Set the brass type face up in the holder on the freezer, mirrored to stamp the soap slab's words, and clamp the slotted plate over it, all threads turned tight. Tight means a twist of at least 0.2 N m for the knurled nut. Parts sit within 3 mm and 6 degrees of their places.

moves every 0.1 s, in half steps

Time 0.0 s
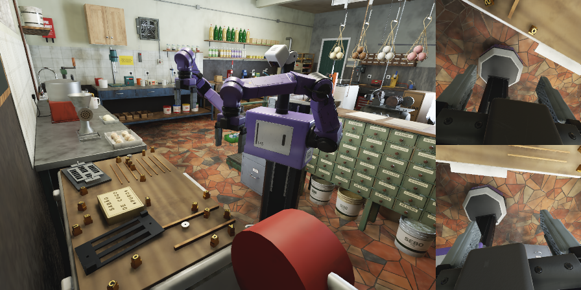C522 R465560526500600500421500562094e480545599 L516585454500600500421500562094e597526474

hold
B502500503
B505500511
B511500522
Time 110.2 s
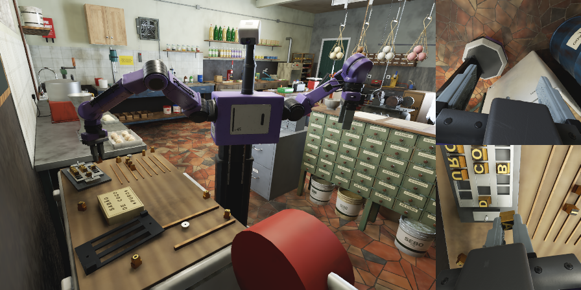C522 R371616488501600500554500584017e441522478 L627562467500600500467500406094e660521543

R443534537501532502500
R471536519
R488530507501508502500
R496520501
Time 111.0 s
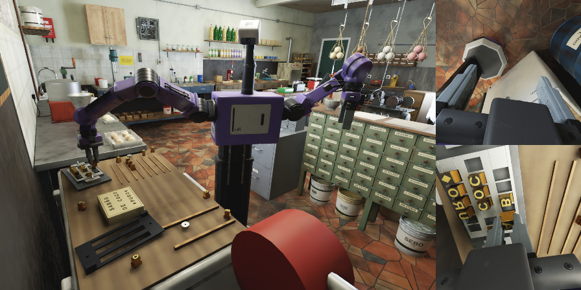C522 R361623494500600500569500572017e433528481 L627562467500600500467500406094e660521543

hold
R501510502
R500520503
R500530503
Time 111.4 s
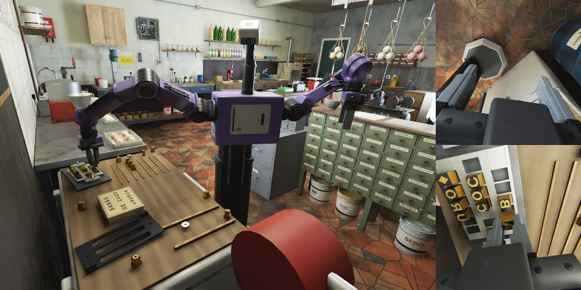C522 R361625494500600500569500572017e433528481 L627562467500600500467500406094e660521543

R500532500
R500532500
R500528500
R501524502
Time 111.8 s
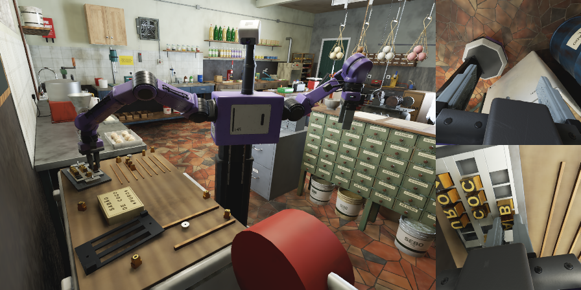C522 R361630494500600500569500572017e431531481 L627562467500600500467500406094e660521543

R500518500
R500512500
R500508500500500500510
hold
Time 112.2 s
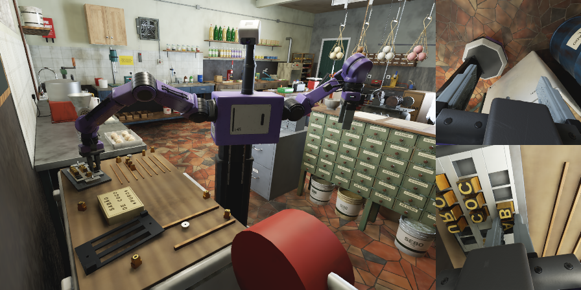C522 R361632494500600500569500572027e430532481 L627562467500600500467500406094e660521543

hold
hold
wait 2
R500476500
R502452493500494500500
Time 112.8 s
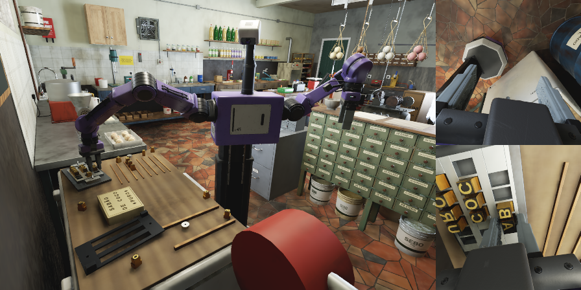C522 R361631494500600500569500572027e430532481 L627562467500600500467500406094e660521543

R513436461500468500500e537466486
R524436425500436500513e548464477
R535454390500404500500e551470472
R538474373500382500500e545478474
